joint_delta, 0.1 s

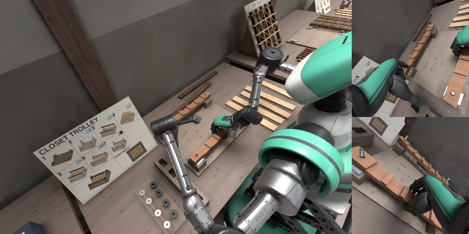R joints 115 1 -95 115 60 -94 110, 380 137 81, 1 0 -100, 100 9 1, 31, tips 15 23 124, 21 69 125, 4 68 125, -13 66 122, -27 66 110. L joints -22 88 56 115 106 -71 -10, 480 331 187, -3 -5 -100, -82 57 -1, 72, tips 15 12 123, 15 -105 124, 6 -44 74, -10 -40 66, -21 -38 60. Torso joints 135. Base. Camera 127 580 758, 54 -41 -73, -69 -72 -10

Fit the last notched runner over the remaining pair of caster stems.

R495500494500496504503485t501523494i500487497m500493498r500496499l500500500 L490514486521516534497500t500500500i500500500m500500501l500500500 T503
